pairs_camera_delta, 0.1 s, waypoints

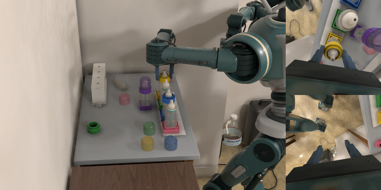R 402 -140 1748, -1 86 51, -99 -9 14, 72. L 101 -87 1805, 0 86 51, -97 11 -19, 56. Base. Camera 962, 0 -86 -51

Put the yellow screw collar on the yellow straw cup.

R: position x=+0 y=-1 z=+0 | L: position x=+0 y=+2 z=+1 rotation rx=-0.2 ry=+12.7 rz=+7.7 grip=-4 | base forward=+0 left=+0 turn_left=+0.0
